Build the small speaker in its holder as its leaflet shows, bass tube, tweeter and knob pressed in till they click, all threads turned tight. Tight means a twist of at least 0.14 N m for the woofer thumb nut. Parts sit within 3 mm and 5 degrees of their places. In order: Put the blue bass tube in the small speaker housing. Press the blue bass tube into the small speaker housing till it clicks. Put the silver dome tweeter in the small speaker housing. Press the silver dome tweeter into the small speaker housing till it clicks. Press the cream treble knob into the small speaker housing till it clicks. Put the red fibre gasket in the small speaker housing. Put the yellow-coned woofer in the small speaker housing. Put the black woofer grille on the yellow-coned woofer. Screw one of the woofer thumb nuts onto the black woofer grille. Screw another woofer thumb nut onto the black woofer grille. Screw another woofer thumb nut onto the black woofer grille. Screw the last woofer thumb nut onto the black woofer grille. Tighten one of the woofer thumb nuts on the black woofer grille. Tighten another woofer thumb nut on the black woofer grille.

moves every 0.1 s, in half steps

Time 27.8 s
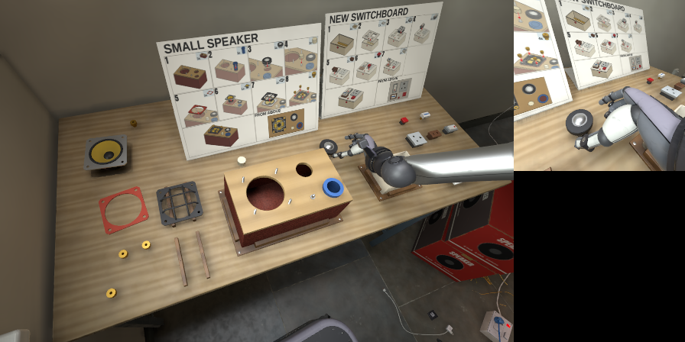C558 R575643362442572539557501582048t513498605i512581606m505536562r491534556e638565300

hold
hold
hold
hold
hold
R501496496
hold
hold
R499498498
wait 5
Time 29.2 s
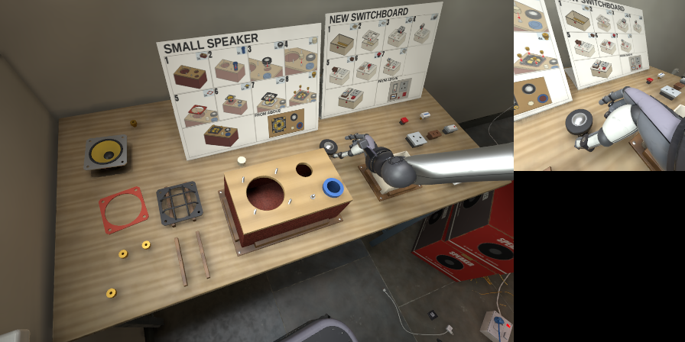C558 R575643362442572539557501582048t513498605i512581606m505536562r491534556e638565300

R489510506502500499500
R482520515
R473530520503500501500
R472534521
R474530516
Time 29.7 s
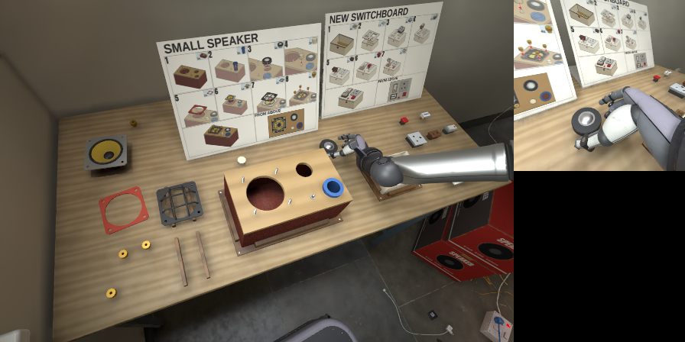C558 R571648366442571539557501582048t513498605i512581606m505536562r491534556e633569300

R479522512502500499500
hold
hold
R497500499
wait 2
Rt500504500i500497500
Rt500505500i500496500
Ri500496500
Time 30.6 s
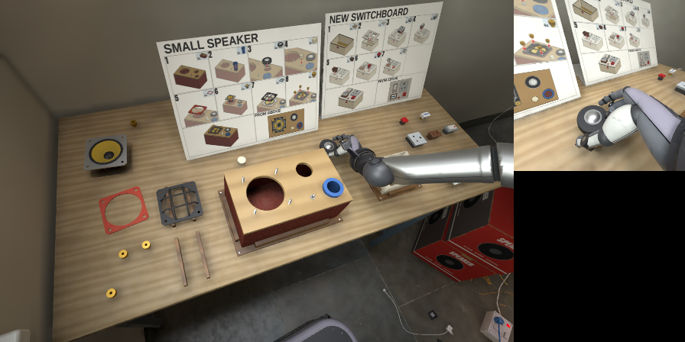C558 R569651367442571540557500582042t513502605i512577606m505536562r491534556e629572300

Rt500504500i500496500
Rt500504500i500496500
Rt500504500i500496500
Rt500504500i500496500
Rt500503500i500496500
Rt500503500i500496500
Rt501507500i501493500
Rt502526496i503474496m500500498r500500498
Rt504542487i505459486m500500497
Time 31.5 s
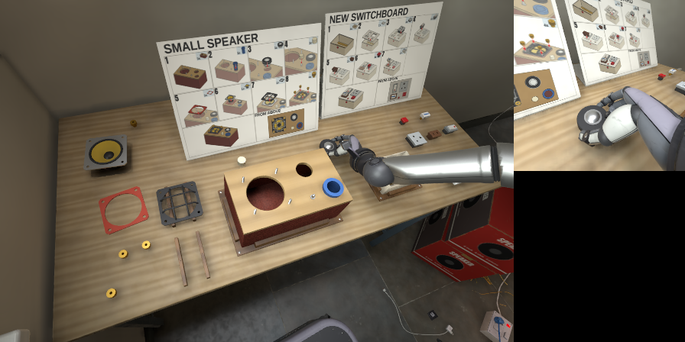C558 R569651367442571540557500582032t513509605i513570606m505536562r491534555e629572300

Rt504547482i505455481r500500497
Rt505548480i506454479m500500497
Ri506453479r500500498
Rt505546481m500500497r500500498
Rt505544481i507450478r500500498
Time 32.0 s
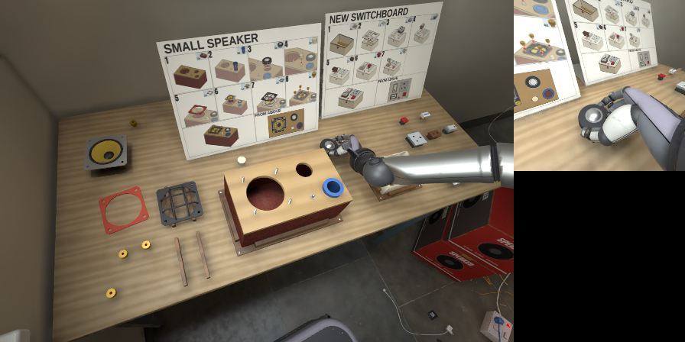C558 R569651367442571540557500582028t513513604i512572605m505536557r491534552e629572300

hold
Rt505543482m500500498r500501498
R499492498
R499480496
R499458498500498500500m500501498r500501498
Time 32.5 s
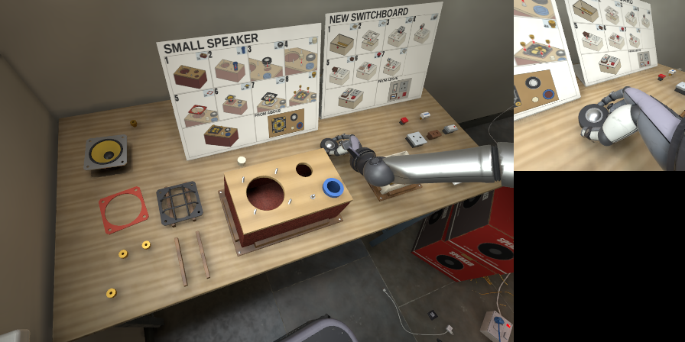C558 R569650367442571540557500582028t513513604i512572605m505536555r491535549e629571300

R499432498500494500500e532458499
R502404499500484500500
R500382500500472500500
R498368494500464500500
R491362486500460500500
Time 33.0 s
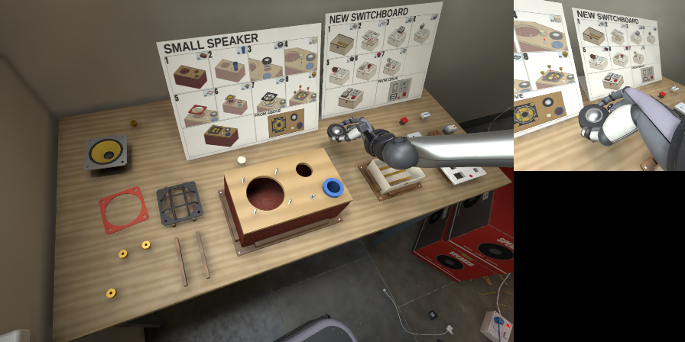C558 R569631367438571532546500589029t513513604i512572605m505537553r491535547e638559300

R475372467500458500500
R457390446500458500500
R440418424500456500500e521450482
R426448408500456500500
R418472398500456500500
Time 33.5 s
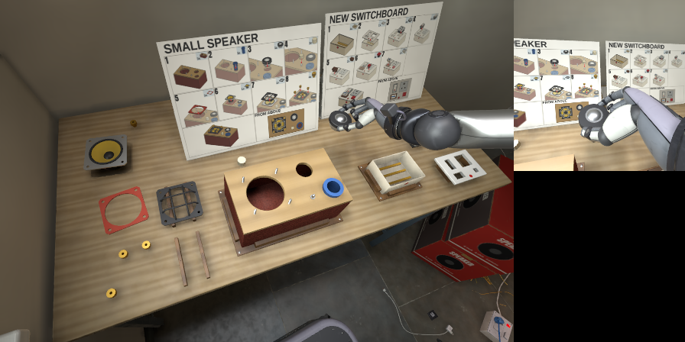C558 R560611356431571512517500598029t513513604i512572604m505537553r491535547e644546295

R415488395500458500500
R417502394500458500500
R417514396501458502500
R435530415501464502500
R459544447500474500500
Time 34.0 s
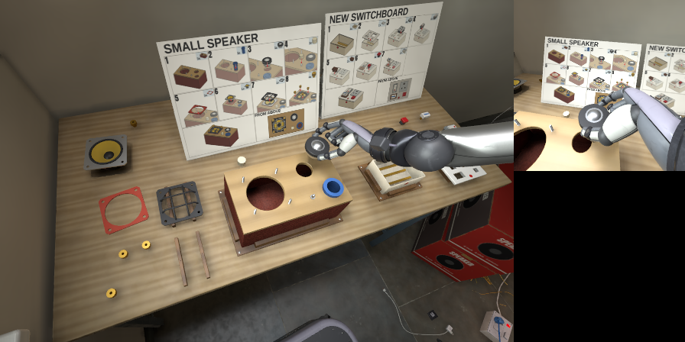C558 R544612335430571492488500599029t513513604i512572604m505537553r491535547e640546297

R482544475
R492530490
hold
R499502498
hold
